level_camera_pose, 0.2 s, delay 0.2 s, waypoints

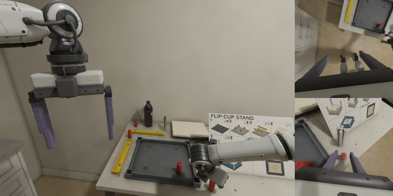R 290 528 428, 46 82 33, 60 -1 -80, 50. L -165 204 283, 0 100 0, 97 0 25, 128. Base. Head -15 19. Camera 1387, 0 33 95, 100 0 0
R573632357546582533560499420050 L459551321500600500597500525128 B500500500 E500500

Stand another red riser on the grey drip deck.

R573637357545583533559500419050
